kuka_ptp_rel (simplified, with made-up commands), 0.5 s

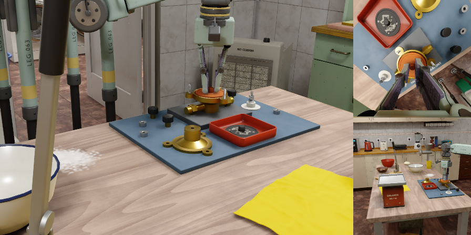R joints -64 105 81 110 73 93 -2, 675 55 85, 0 0 -100, -71 -70 0, 13. Torso joints 501. Camera 1341 -631 371, -70 61 -36, 65 76 2

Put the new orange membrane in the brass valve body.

PTP_REL {A1 0.11, A2 0.09, A3 0.36, A4 0.25, A5 0.41, A6 -0.11, A7 -0.24}
GRIP(22.7)
